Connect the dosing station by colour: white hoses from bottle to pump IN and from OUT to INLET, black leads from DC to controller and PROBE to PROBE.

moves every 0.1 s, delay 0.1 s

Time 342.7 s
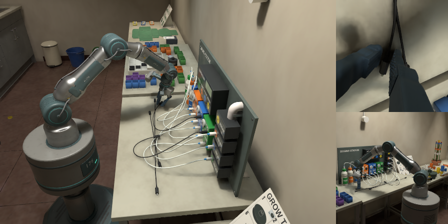C534 R489714584473595514415470543018e438599533

R498505500
R498504501
R498504501500500500483
hold
hold
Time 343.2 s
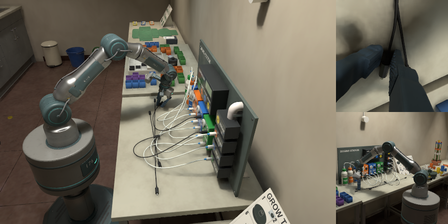C534 R489714583474596513415471544017e439599533

hold
hold
hold
R497498500
R497489500
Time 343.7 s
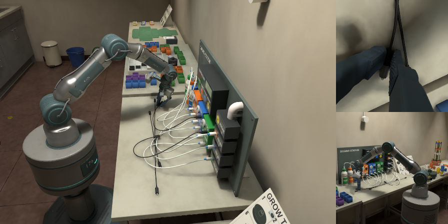C534 R489714584473595514415470543012e439599533

R498480500
R499477499
R499483499
R499491499
hold
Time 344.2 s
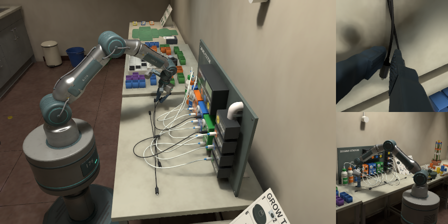C534 R489707584473595514415470543012e436596532

hold
R497490493500503499500
R495480486499505499500
R494470479499508498500
R495466474499510498500
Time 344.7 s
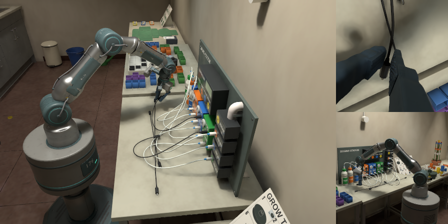C534 R487699579476596515418472550012e431589527

R496462469499511498500
R499460466498511498500
R501461464498511498500
R504462462498512498500
R507464461498512498500
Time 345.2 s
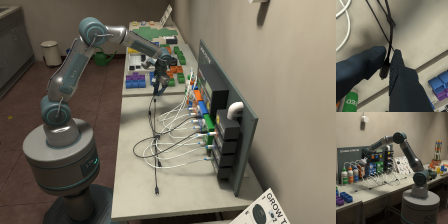C534 R487679560484597517430476567012e419575513

R510466461498512498500
R513468460497512498500
R516470459497512497500
R518472459498512497500
R520473459498513497500
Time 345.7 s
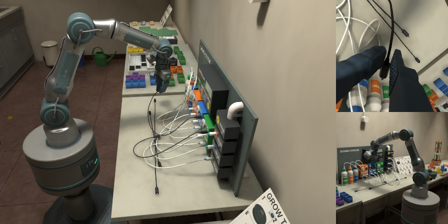C534 R494663540491598517445481581012e413570504

R522476458498513498500
R524478458498512497500
R526480458497513497500
R527481459497513497500
R529483459498513497500
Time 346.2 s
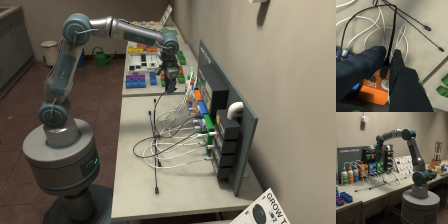C534 R506652517500599514466486593012e413569496

R530484459498513497500
R531487460497513497500
R531490463497512497500
R529497472498509498500
R526504481499506499500
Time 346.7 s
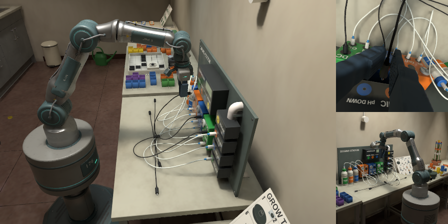C534 R525645494507599509490491599012e425575489

R521509491
R515510497
R507506500
R501501500500500499500
hold
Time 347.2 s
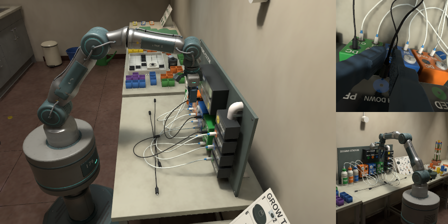C534 R532650492507599509492492599012e432580488

hold
hold
hold
hold
hold
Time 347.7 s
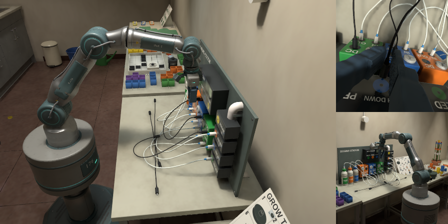C534 R532650492508599509492492599012e431580488

R501498500
R504498501
R505499502
R504499501
R504498500
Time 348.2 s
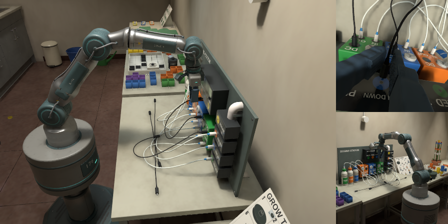C534 R534650492507599509492492599012e434581489

R504498500
R503498500
R503498500
R504497500
R505497501
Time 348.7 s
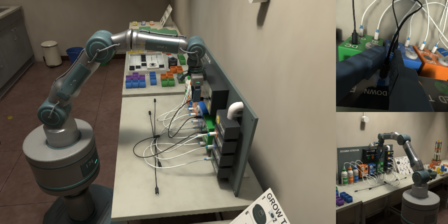C534 R536649492507599509492492599012e436583489

hold
hold
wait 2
R501498500
R499498500500500498510
R499498500500500499506
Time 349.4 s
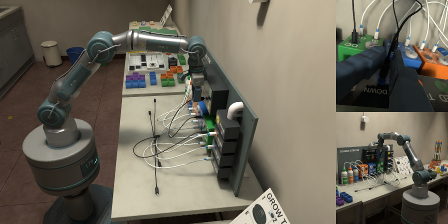C534 R537649493507599509492492599012e437584489

hold
hold
R497499499500500499500
R496501499501498497500
R494503498501495496500
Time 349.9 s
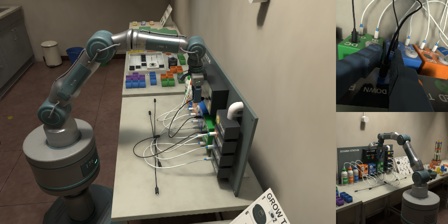C534 R536650493509599509491492599018e435582489

R493503498500495495500
R493503498500495495500
R496501497
R499499495
R501499496
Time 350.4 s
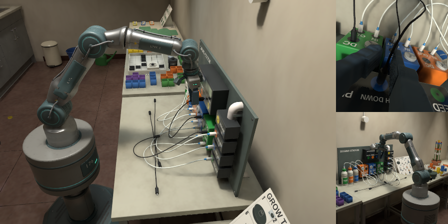C534 R534651492514598510484492598018e430579488

R499499498500500499500
hold
R499498499500500500482
hold
hold
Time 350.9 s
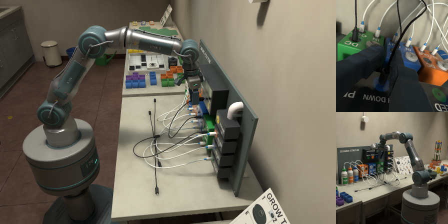C534 R535652491514598510484492598006e430579488

hold
hold
R502497500
R505496500
R508496500
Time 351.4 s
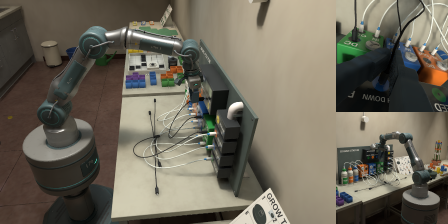C534 R535651491514599510483492598005e431579488

R510496500
R509497500
R506497500
R502498500
R499498499
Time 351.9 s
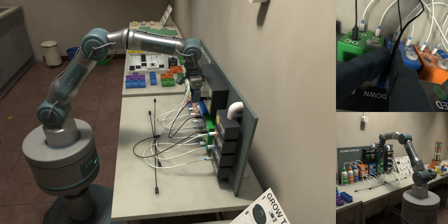C534 R536651491513599510483492598004e433581488

R498498499
hold
hold
R499498499500501499513
hold
hold
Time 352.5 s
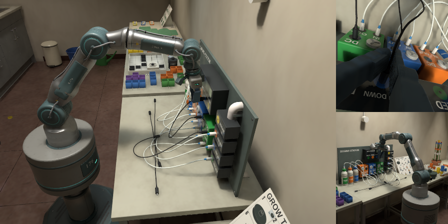C534 R536651491514598510483492598005e431580488

hold
hold
hold
R497494499
R494485498
R490480499500499500515
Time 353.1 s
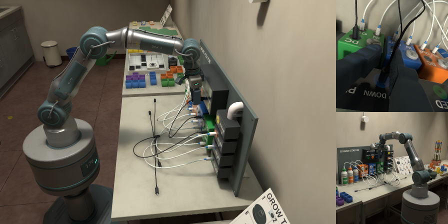C534 R536650491515598510484492598019e431579488

R485480504500497501500
R478485513500493502500
R470493523500488502500
R464500530500484503500
R462504534500483504500
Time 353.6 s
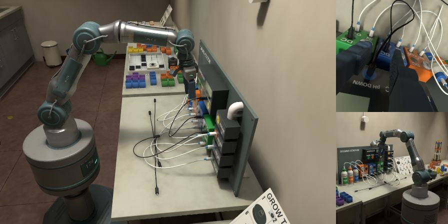C534 R527643497512599511474492596034e423574490

R463506537500482504500
R464508538500482504500
R466510539500482504500
R468513539500482504500
R471516540500483504500
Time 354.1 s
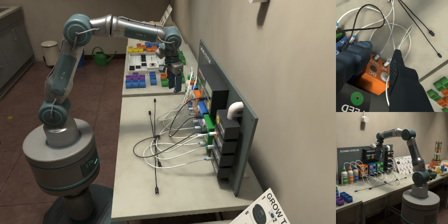C534 R508647518501599513444490582034e414569496

R474517540500483504500
R476519541500482504500
R478521541501482504500
R480523541501482504500
R482525540501483505500
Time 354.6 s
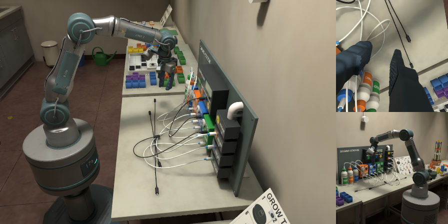C534 R495658541490599511420486559034e414570505

R485526540501483505500
R487527540501482504500
R488528540501482503500
R490529540501483504500
R491530540501483504500
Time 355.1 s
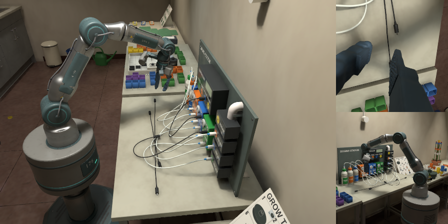C534 R488673564479598506407479528034e422578518

R491531539501483504500
R490529535501484504500
R491527528501486503500
R492526521501490502500
R493527516501495501500
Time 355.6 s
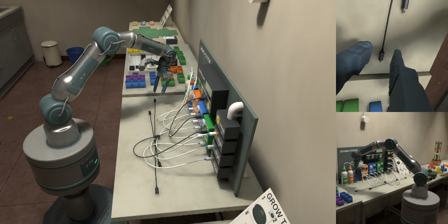C534 R485690584471596499404471499034e431592534

R494526511
R495523506
R496514502
R498505500
hold
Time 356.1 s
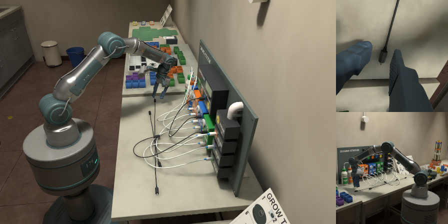C534 R482703590470595498405470494034e434599539

hold
R498508499500500500484
R497517498
R496519498500501500500
R496515498
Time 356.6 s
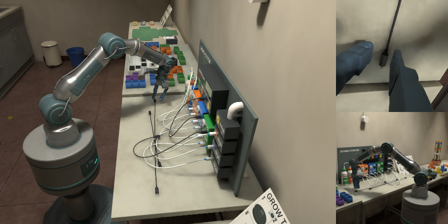C534 R482708590470595498405470494024e435600540

R495512499
R495510500
R497506499
R498503499
R498504499
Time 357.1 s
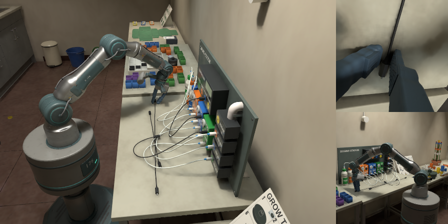C534 R481714590470595498405470495018e435602541

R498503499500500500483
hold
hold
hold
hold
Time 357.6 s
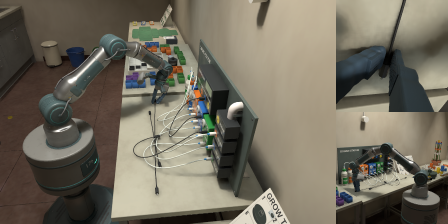C534 R481714590471596498405471495012e435602541

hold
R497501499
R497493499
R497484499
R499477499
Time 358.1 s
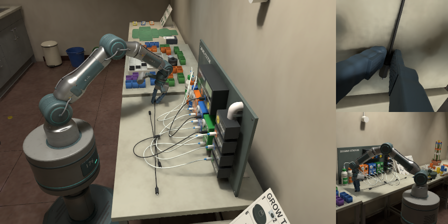C534 R480713590470595498405470495012e435602541

R499479499
R499488499
R499495500
hold
hold
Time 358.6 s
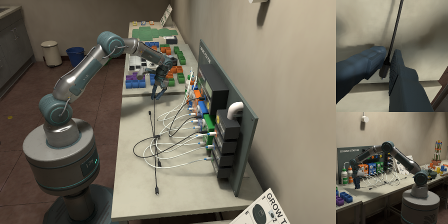C534 R480706590470595498405470495012e433598539

R495490506500502499500
R490481514499505497500
R485471520499507495500
R483464522499509494500
R482457521499511494500
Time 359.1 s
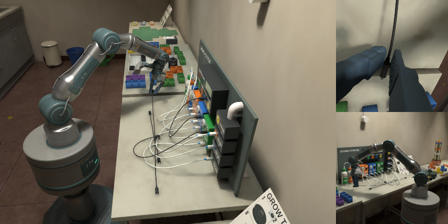C534 R476697597475597499403475503011e428594540

R481453519500512494500
R482450516501512494500
R483449512501512494500
R484448509501512494500
R485447506501513495500
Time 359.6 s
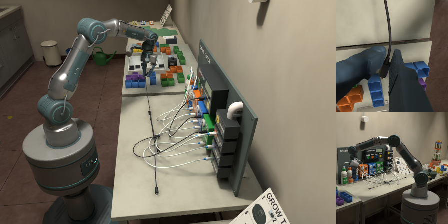C534 R467672606488599503404487526011e414582537

R486446504502513495500
R487446502502513495500
R486446502503513495500
R486447502504513495500
R486447502504514496500
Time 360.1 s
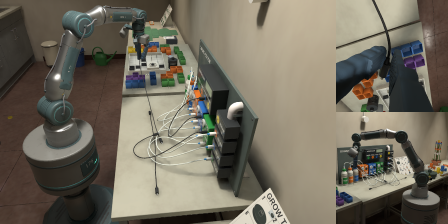C534 R461642609499600509413495549011e402573529

R486446502504514496500
R487446502505514496500
R486446501506514497500
R488445499507514497500
R492448495506514498500
